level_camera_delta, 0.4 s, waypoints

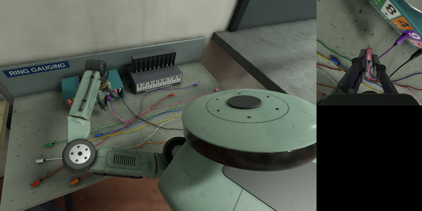R -222 710 582, 0 100 -1, 47 1 88, 13. Base. Camera 792, 6 76 65, 100 -8 0

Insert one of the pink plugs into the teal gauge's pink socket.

R539504551500567499487 B500500500
